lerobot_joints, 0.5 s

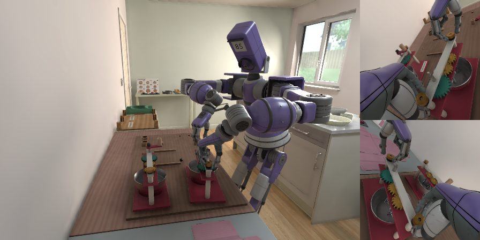R joints 110 15 -96 111 53 -79 85, 444 90 182, 0 0 -100, 96 29 0, 27, tips 15 26 125, 24 69 125, 6 67 126, -10 43 56. L joints 108 63 -93 80 118 -62 -52, 533 303 181, -1 1 -100, -49 87 1, 30, tips 15 -22 125, 25 -66 125, 6 -67 125, -10 -42 57. Torso joints 487. Base. Camera 913 870 542, -40 -88 -28, -91 41 0
{"right_j1.pos": 110.1, "right_j2.pos": 14.7, "right_j3.pos": -95.6, "right_j4.pos": 111.3, "right_j5.pos": 52.6, "right_j6.pos": -79.2, "right_j7.pos": 84.9, "right_grip.pos": 28, "right_thumb_x.pos": 14.9, "right_thumb_y.pos": 25.7, "right_thumb_z.pos": 124.5, "right_index_x.pos": 24.1, "right_index_y.pos": 68.7, "right_index_z.pos": 125.2, "right_middle_x.pos": 5.8, "right_middle_y.pos": 67.2, "right_middle_z.pos": 125.7, "right_ring_x.pos": -9.9, "right_ring_y.pos": 43.0, "right_ring_z.pos": 55.8, "left_j1.pos": 107.6, "left_j2.pos": 62.5, "left_j3.pos": -92.7, "left_j4.pos": 79.6, "left_j5.pos": 118.0, "left_j6.pos": -61.5, "left_j7.pos": -51.6, "left_grip.pos": 31, "left_thumb_x.pos": 15.1, "left_thumb_y.pos": -21.8, "left_thumb_z.pos": 124.9, "left_index_x.pos": 25.4, "left_index_y.pos": -65.7, "left_index_z.pos": 125.3, "left_middle_x.pos": 6.1, "left_middle_y.pos": -67.0, "left_middle_z.pos": 125.4, "left_ring_x.pos": -9.9, "left_ring_y.pos": -42.1, "left_ring_z.pos": 57.3, "t1.pos": 487.5, "forward.pos": 0.0, "left.pos": 0.0, "turn_left.pos": 0.0}

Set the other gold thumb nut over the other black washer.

{"right_j1.pos": 115.3, "right_j2.pos": 23.0, "right_j3.pos": -102.2, "right_j4.pos": 104.0, "right_j5.pos": 82.7, "right_j6.pos": -43.5, "right_j7.pos": 18.8, "right_grip.pos": 28, "right_thumb_x.pos": 15.1, "right_thumb_y.pos": 25.1, "right_thumb_z.pos": 124.5, "right_index_x.pos": 24.0, "right_index_y.pos": 68.1, "right_index_z.pos": 125.2, "right_middle_x.pos": 5.8, "right_middle_y.pos": 67.1, "right_middle_z.pos": 125.8, "right_ring_x.pos": -9.9, "right_ring_y.pos": 43.0, "right_ring_z.pos": 55.8, "left_j1.pos": 114.8, "left_j2.pos": 68.9, "left_j3.pos": -101.9, "left_j4.pos": 103.6, "left_j5.pos": 73.1, "left_j6.pos": -51.0, "left_j7.pos": 31.0, "left_grip.pos": 31, "left_thumb_x.pos": 15.1, "left_thumb_y.pos": -24.8, "left_thumb_z.pos": 123.9, "left_index_x.pos": 24.0, "left_index_y.pos": -69.3, "left_index_z.pos": 124.7, "left_middle_x.pos": 6.1, "left_middle_y.pos": -69.8, "left_middle_z.pos": 124.8, "left_ring_x.pos": -9.9, "left_ring_y.pos": -40.4, "left_ring_z.pos": 66.1, "t1.pos": 487.5, "forward.pos": -0.1, "left.pos": -0.1, "turn_left.pos": 0.0}
